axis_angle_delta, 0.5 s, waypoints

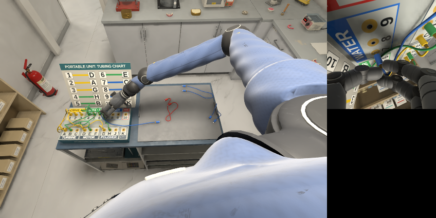R 704 85 99, 13 78 -61, -80 45 40, 0, tips 0 -9 159, 15 10 162, -15 2 158. Base. Head -25 58. Camera 119 -35 905, 47 -22 -85, -43 -90 0

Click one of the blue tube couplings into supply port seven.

position: 0.1 -0.1 -0.7; rotation: -0.80 -0.51 0.32 0.2; thumb: 0.0 0.6 -0.4; index: 0.0 -0.8 -0.4; middle: 0.0 -0.3 -0.1
base: 0.0 0.0 0.0
head: 0.1 0.0
